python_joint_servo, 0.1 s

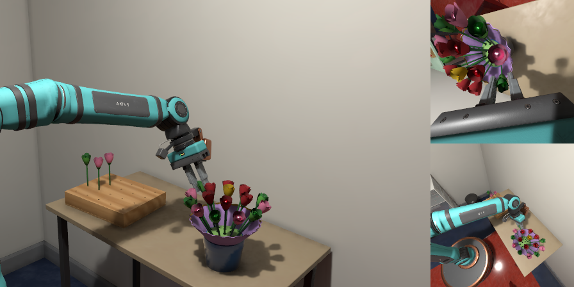R joints 20 -4 107 -31 71 -5, 569 -302 201, -5 -50 -87, 11 86 -50, 25. Base. Camera -539 -761 735, 88 34 -32, 38 -93 6
arm.servo_j([0.354, -0.067, 1.866, -0.536, 1.241, -0.079])
arm.gripper.move(0.025)
base.move(0.000, 0.000, 0.000)

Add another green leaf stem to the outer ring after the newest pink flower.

arm.servo_j([0.362, -0.065, 1.879, -0.538, 1.222, -0.078])
arm.gripper.move(0.022)
